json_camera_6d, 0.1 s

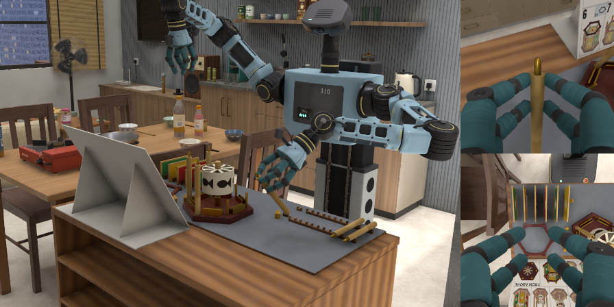R -160 -285 1744, 10 92 37, 73 19 -66, 24, tips 19 -20 131, 19 20 131, -19 20 131, -19 -20 131. L 92 76 1381, -72 68 -9, -38 -28 88, 10, tips 19 13 130, 19 -13 131, -19 -13 131, -19 13 131. Base. Camera 590, 2 -97 -25
{"right": {"position": [-0.160, -0.285, 1.744], "rotation": [0.679, -0.341, 0.650, 0.727, 0.187, -0.661], "gripper": 0.024, "thumb": [0.019, -0.020, 0.131], "index": [0.019, 0.020, 0.131], "middle": [-0.019, 0.020, 0.131], "ring": [-0.019, -0.020, 0.131]}, "left": {"position": [0.092, 0.076, 1.381], "rotation": [-0.579, -0.675, -0.457, -0.376, -0.276, 0.884], "gripper": 0.010, "thumb": [0.019, 0.013, 0.130], "index": [0.019, -0.013, 0.131], "middle": [-0.019, -0.013, 0.131], "ring": [-0.019, 0.013, 0.131]}, "base": [0.000, 0.000, 0.000]}

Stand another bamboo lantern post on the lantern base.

{"right": {"position": [-0.160, -0.285, 1.744], "rotation": [0.679, -0.341, 0.650, 0.727, 0.188, -0.661], "gripper": 0.024, "thumb": [0.019, -0.020, 0.131], "index": [0.019, 0.020, 0.131], "middle": [-0.019, 0.020, 0.131], "ring": [-0.019, -0.019, 0.131]}, "left": {"position": [0.060, 0.052, 1.391], "rotation": [-0.449, -0.806, -0.385, -0.279, -0.283, 0.918], "gripper": 0.000, "thumb": [0.019, 0.002, 0.126], "index": [0.019, 0.006, 0.123], "middle": [-0.019, 0.005, 0.122], "ring": [-0.019, -0.007, 0.122]}, "base": [0.000, 0.000, 0.000]}
